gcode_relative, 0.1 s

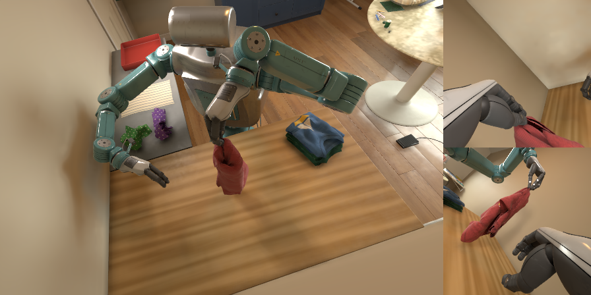R 618 -12 153, 6 57 -82, 8 81 58, 41, tips 15 19 124, 21 75 125, 4 75 125. L 531 206 393, 34 -3 -94, -94 9 -34, 0, tips 16 -41 125, 21 -51 126, 6 -48 124. Base. Camera 789 379 818, -46 -30 -83, -39 91 -12

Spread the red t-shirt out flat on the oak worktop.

T1 G91 G1 X0.0 Y0.0 Z0.0 A0.0 B0.0 C0.0 S41.7
